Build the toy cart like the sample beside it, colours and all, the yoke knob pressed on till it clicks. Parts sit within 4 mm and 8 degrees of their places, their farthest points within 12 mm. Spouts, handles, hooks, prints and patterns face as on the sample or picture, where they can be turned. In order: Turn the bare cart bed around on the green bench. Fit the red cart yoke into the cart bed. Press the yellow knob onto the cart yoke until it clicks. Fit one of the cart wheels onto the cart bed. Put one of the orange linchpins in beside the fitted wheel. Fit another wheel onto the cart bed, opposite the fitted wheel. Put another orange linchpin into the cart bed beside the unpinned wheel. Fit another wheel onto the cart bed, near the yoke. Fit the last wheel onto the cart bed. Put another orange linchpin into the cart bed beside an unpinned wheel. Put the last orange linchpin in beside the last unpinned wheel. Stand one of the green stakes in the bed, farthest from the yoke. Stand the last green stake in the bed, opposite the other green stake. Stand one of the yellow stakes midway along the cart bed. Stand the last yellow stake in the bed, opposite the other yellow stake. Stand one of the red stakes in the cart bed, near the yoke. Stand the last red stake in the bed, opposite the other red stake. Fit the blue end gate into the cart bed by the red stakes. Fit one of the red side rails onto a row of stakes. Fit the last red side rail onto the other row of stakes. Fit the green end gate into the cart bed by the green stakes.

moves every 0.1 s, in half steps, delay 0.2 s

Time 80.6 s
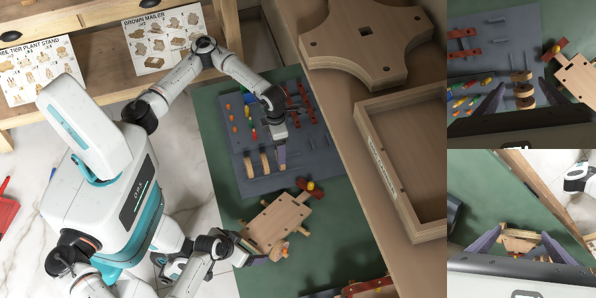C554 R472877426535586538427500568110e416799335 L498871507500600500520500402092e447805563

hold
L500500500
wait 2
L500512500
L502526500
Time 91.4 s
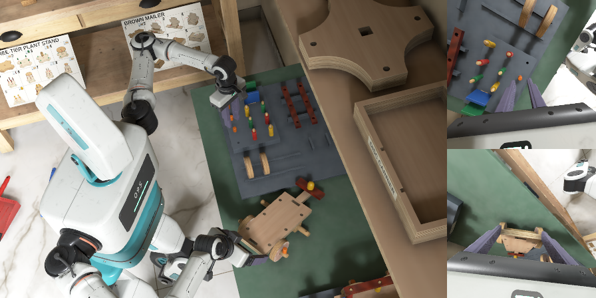C554 R472877426535586538427500568110e416798335 L460876545499600499431498427032e396811581

L500512500
L500506500
L500502500
hold
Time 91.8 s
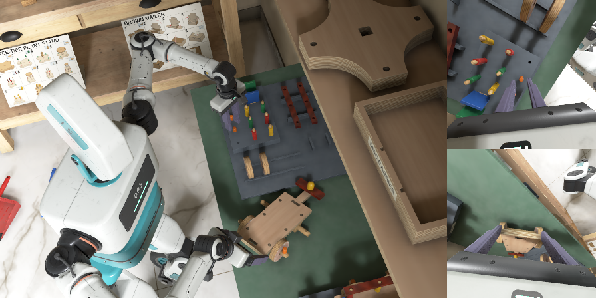C554 R472877426535586538427500568110e416799335 L461881545500600500431499427032e394810581

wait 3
L500516498502498498500
L500528498
L498526500
L500520500
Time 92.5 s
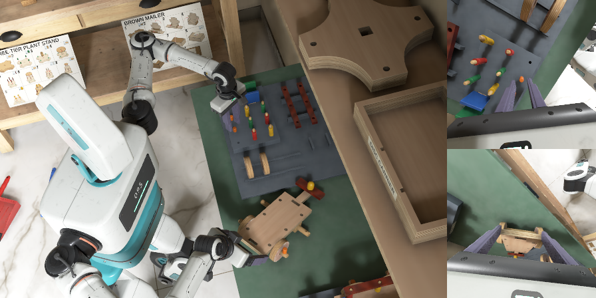C554 R472877426535586538427500568110e416799335 L461882545500600500432500427032e395810581

L500512500
hold
hold
L500498500500500500468
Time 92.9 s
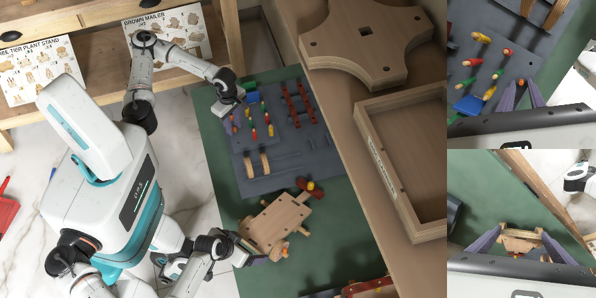C554 R472877426535586538427500568110e416799335 L461887545500600500432501427032e395809581

hold
L500500500
hold
hold
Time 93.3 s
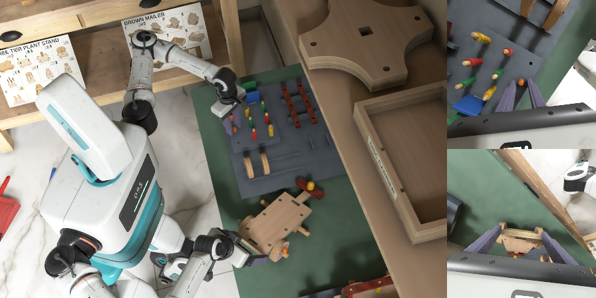C554 R472877426535586538427500568110e416799335 L461887545500600500432501427032e395809581

hold
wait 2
L500484500
L500466500
L498456498e494510500
